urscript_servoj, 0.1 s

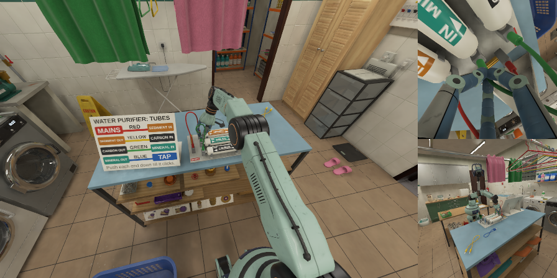R joints -2 61 37 22 85 -114, 642 115 105, -17 37 -91, -34 85 41, 2, tips 0 -7 149, 5 3 147, -11 8 148. Torso joints 293. Base. Head -12 46. Camera 51 194 686, 68 -14 -72, -20 -98 0
servoj([-0.0328, 1.0626, 0.6516, 0.3803, 1.4870, -1.9933])
rq_move(252)
set_thumb([0.000, -0.007, 0.149])
set_index([0.005, 0.003, 0.147])
set_middle([-0.011, 0.008, 0.148])
set_torso([0.293])
set_base([0.000, 0.000, 0.0000])
set_head([-0.2014, 0.7998])

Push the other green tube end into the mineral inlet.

servoj([-0.0322, 1.0605, 0.6551, 0.3823, 1.4851, -1.9957])
rq_move(255)
set_thumb([0.000, -0.008, 0.145])
set_index([0.007, 0.004, 0.144])
set_middle([-0.008, 0.005, 0.144])
set_base([0.000, 0.000, -0.0001])
